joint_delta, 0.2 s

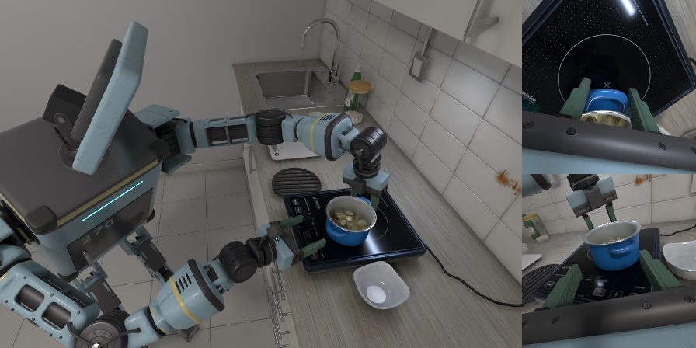R joints 90 -5 -65 74 -129 22 3, 581 262 132, 40 91 -11, 92 -40 1, 83. L joints 123 44 -82 52 -97 94 90, 655 459 110, 15 4 -99, 98 -14 14, 52. Torso joints 403. Camera 778 -220 753, -45 62 -64, 81 59 0

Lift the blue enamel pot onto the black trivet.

R512500488486530487485500 L498482504484507496423490
